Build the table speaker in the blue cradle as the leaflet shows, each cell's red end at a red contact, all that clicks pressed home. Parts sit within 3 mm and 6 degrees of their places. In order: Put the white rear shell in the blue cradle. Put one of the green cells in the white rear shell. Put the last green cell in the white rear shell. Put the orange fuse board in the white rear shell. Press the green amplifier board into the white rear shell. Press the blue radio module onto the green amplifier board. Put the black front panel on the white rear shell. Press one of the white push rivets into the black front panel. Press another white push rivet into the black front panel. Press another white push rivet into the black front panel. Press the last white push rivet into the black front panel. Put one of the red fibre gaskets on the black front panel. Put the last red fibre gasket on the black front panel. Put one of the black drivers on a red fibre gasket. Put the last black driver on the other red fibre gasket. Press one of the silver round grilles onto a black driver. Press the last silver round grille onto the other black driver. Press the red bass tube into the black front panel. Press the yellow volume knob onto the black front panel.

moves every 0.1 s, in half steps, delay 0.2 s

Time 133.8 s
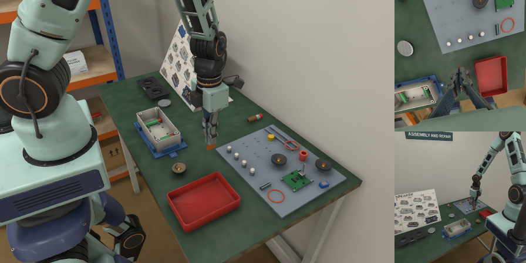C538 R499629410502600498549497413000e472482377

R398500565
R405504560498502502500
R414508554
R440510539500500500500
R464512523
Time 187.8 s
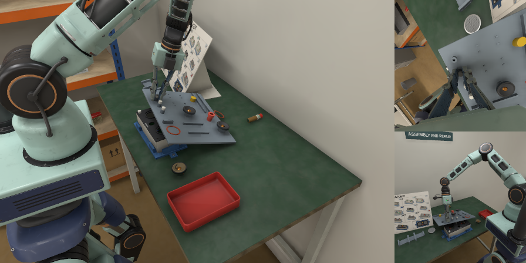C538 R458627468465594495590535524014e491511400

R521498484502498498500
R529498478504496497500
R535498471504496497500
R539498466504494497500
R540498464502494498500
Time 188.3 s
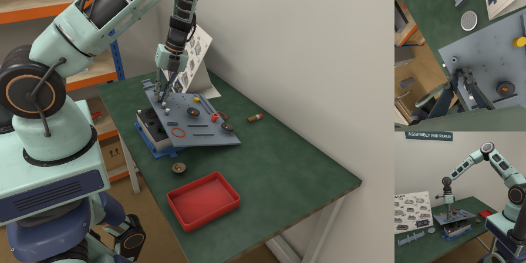C538 R464627463466594496590534527014e493510395

R542498462502494498500
R542500454501494496500
R543502447501496496500
R548506438501494494500e509492452
R552508431501494494500e508490446
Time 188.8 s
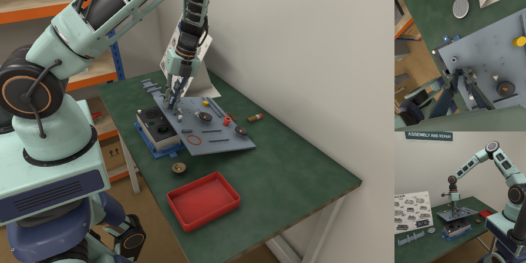C538 R474628451468595496589532533014e495508385

R551506432501494496500
R552504429501496494500
R549506434503498493500
R548506440503498493500
R547506445
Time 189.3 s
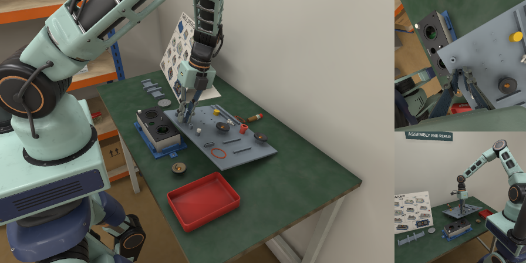C538 R487631433472596496589527538014e496505370

R549506446501500496500
R549506448501500496500
R546504451501500496500e499502460
R539502460501500496500e500502465
R531502468501500496500
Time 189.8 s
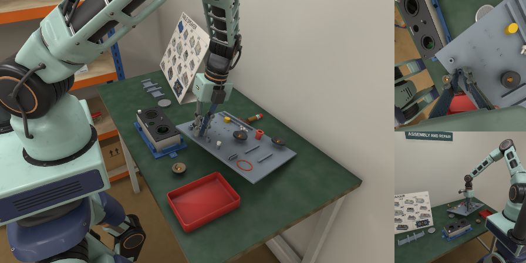C538 R500633418475597497589524539014e496505359

R519500480
R509498492
hold
hold
hold
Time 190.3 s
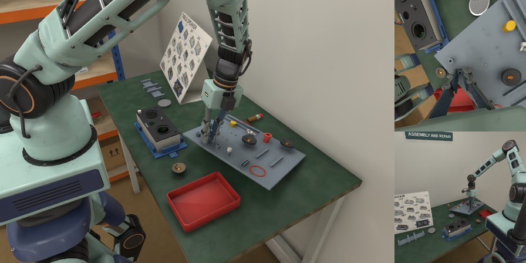C538 R504634413476597497589523540014e497506356

R500500500501502496500
R500506500503502495500
R498512498505502493500
R498516498506502491500
R496520499506502491500
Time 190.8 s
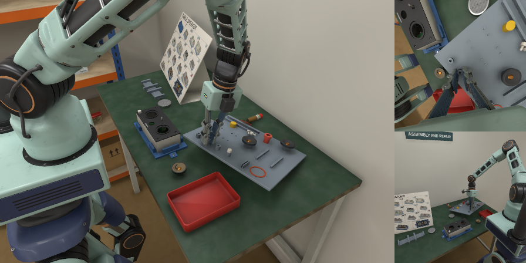C538 R504636413479598499589520540014e496505356

R496524501508500488500
R498524500508500488500
R498524500508500488500
R498524498506500489500
R496522499506500491500
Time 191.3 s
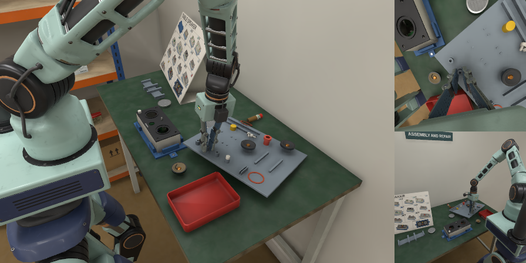C538 R503643413488599505591509540014e496504358

R496518499506500491500
R495516497507500493500
R496514499505500493500
R495512497503498495500
R496508499503500495500e497500515
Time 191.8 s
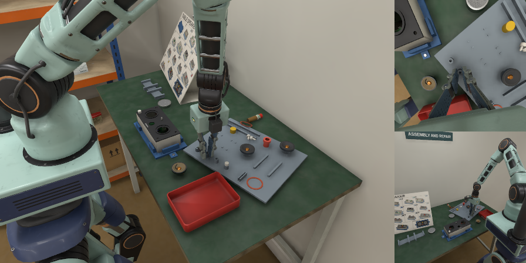C538 R502649412497599510591499540014e495503365

R496506499e498500511
hold
R498496498502500500500
hold
hold
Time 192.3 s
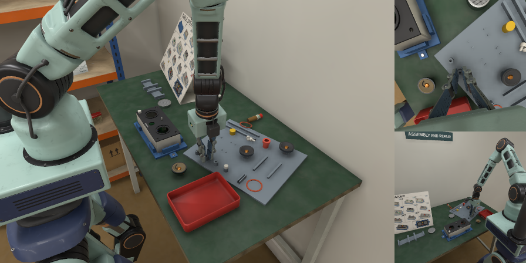C538 R502651412499599511591497541014e494503367

R498498500
hold
hold
R502496498
R505496495
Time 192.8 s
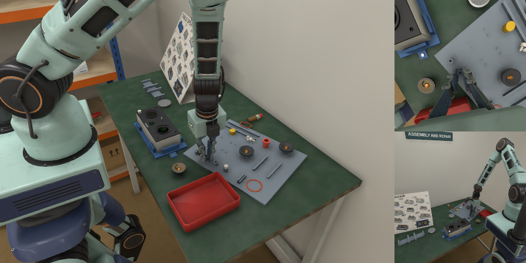C538 R502652412499599511591497541014e494503367

R512496490
R520496486
R523496484502504498500
R525496483
R527496481
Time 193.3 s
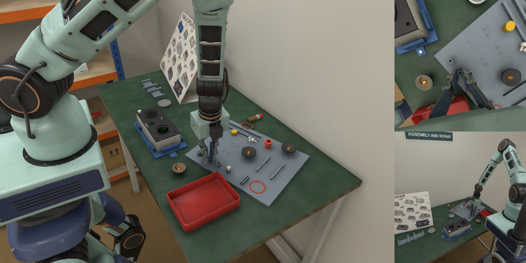C538 R505652409498599511591497541014e495504363

R529496478502504498500
R529496478
R529496480
R527496481500506498500
R523496482
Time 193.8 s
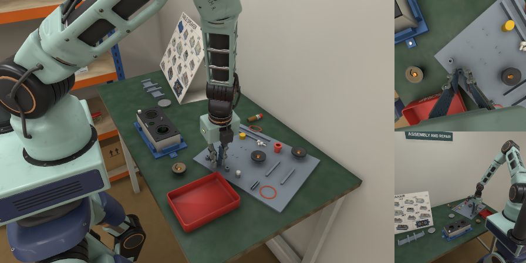C538 R512652404498599511591497540014e497506355

R519496484
R516496487
R515496491
R509496494502504500500
R506496497
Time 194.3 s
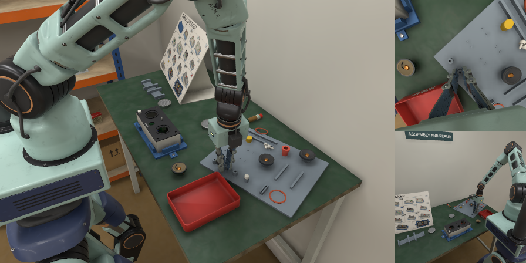C538 R516652400499599511592497539014e497508350

hold
hold
hold
R500496502502504498500
R503496504502506498500
R505496505500510498500
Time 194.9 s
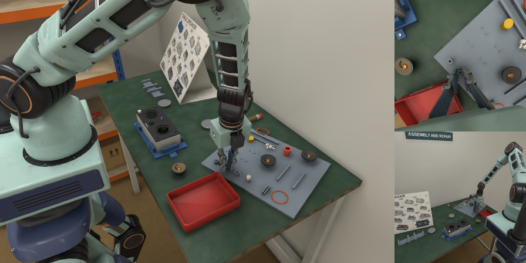C538 R517651400498599511592497538014e497508349

R508496509500514498500
R508496511502516500500
R510496512502518500500
R510496512502520498500
R509496515500520498500
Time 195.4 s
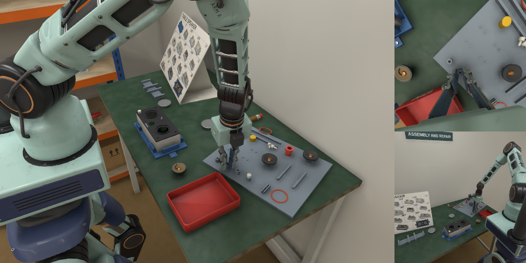C538 R518651403500599512596497529014e497508353

R509496515500518498500
R510496512500518498500
R510496512502518498500
R510496510502516498500
R508496509502512500500
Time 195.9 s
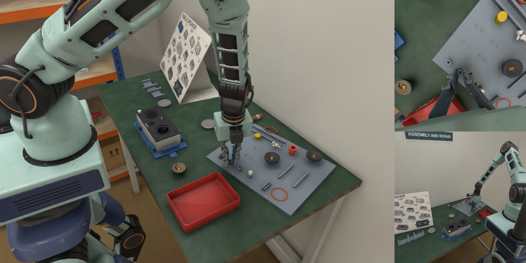C538 R521652407502599511599497514014e497507358

R505496505500508500500
R504496501500506498500
hold
hold
hold
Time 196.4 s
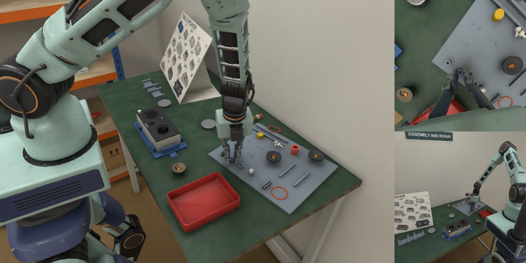C538 R522651408502599511600497508014e498507360

R500496500502508498500
R500496500502514498500
R500496500500518498500
R502496498500520500500
R502496500500522500500
R502496500500522498500
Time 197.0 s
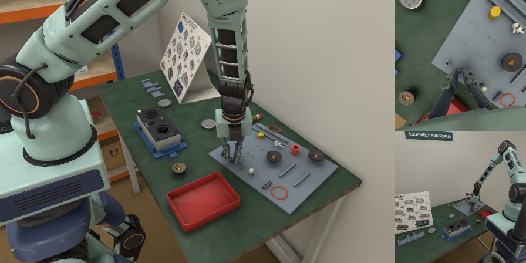C538 R522651408504599511600497498015e497506363

R502496500500520498500
R502496500502516498500
R502496500502510498500
R502496500
hold
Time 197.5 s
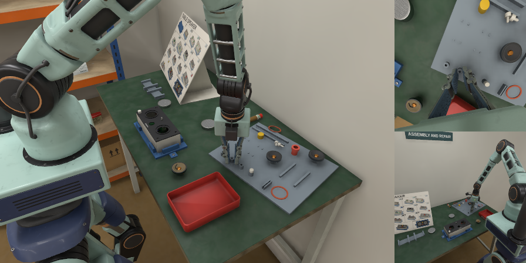C538 R522651408505599510598497482015e496504367

hold
R502500500500500498512
hold
hold
hold
hold
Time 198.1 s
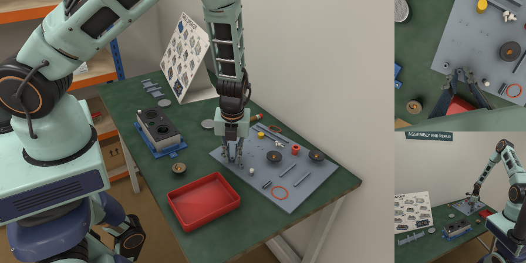C538 R522651408506599510598496481026e495504368

hold
R498488498e497496484
R500464498e486482470
R512446488498514502500
R528446473495536507500
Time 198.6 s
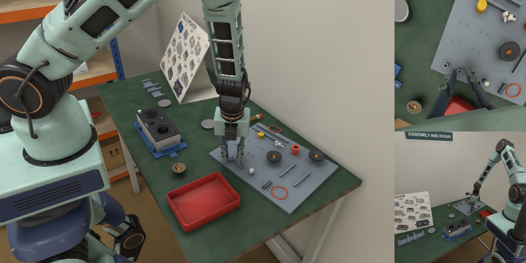C538 R522649408506599510598496481027e494502365

R543462458494556509500
R553480447492570510500
R550494450491566508500
R536506463493546505500
R521510480496526503500
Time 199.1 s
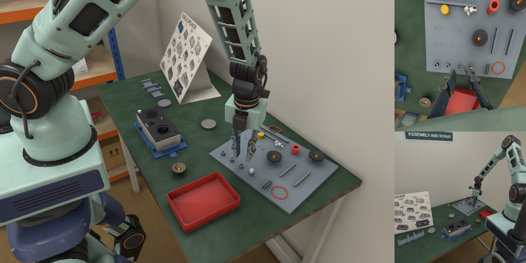C538 R532639398502600503580500440027e492499360

hold
hold
hold
hold
hold
